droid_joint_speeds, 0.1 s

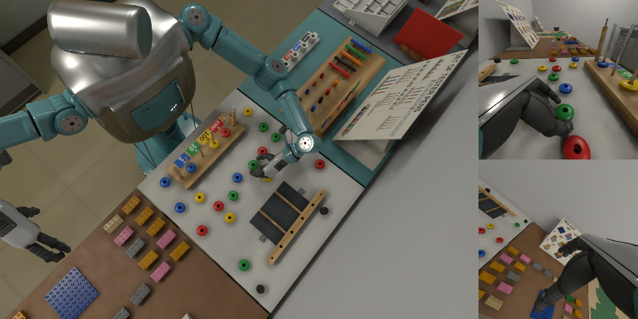R joints 30 114 25 105 113 -88 24, 394 -408 1217, 0 0 -100, 100 0 0, 96, tips 15 -12 123, 21 106 124, 4 106 125. L joints 75 27 -61 55 113 -87 -35, 527 127 840, -60 -23 -77, -36 93 0, 28, tips 15 -17 124, 15 -76 126, 7 -44 74. Torso joints 219. Base. Camera 709 -135 1882, -22 21 -95, 68 73 1

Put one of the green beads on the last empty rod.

[-0.01, 0.00, 0.00, 0.00, 0.00, 0.01, 0.00, 0.00, 0.000, 0.000, 0.000, 0.000, 0.000, 0.000, 0.000, 0.000, 0.000, -0.03, 0.02, 0.01, 0.04, -0.01, 0.02, 0.00, 0.71, 0.000, 0.000, 0.000, 0.000, 0.000, 0.000, 0.000, 0.000, 0.000, 0.000, 0.000, 0.000, 0.00]
